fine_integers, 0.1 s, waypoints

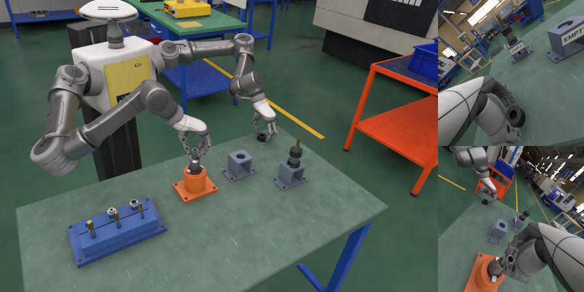R 638 -108 171, 0 0 -100, 54 84 0, 17, tips 16 34 134, 25 67 135, 7 67 135, -11 62 131. L 618 320 28, 0 0 -100, -100 6 0, 54, tips 13 -15 134, 26 -86 135, 7 -86 135, -11 -43 71. Base. Camera 1235 -666 774, -54 61 -58, 73 68 4
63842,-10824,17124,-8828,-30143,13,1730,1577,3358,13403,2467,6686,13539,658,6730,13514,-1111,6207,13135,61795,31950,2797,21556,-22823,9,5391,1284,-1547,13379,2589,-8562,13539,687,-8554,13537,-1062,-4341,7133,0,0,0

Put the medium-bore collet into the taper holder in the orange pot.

63854,-10815,16543,-8923,-30128,-48,296,1379,4468,13098,2387,6110,13351,649,6265,13335,-1114,6247,13138,61807,31945,2172,21555,-22836,26,4744,1358,-1833,13378,2590,-8289,13536,689,-8286,13535,-1060,-4328,7120,-1,17,3
